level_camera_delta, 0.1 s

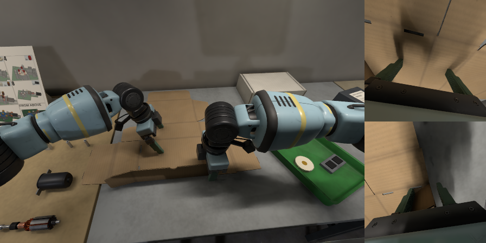R 86 469 251, 0 100 1, 9 1 -100, 56. L -83 479 380, 35 94 3, -9 0 100, 109. Base. Head -5 46. Camera 497, 0 72 69, 100 0 0

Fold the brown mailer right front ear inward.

R479501500500500500484 L502515498501500501501
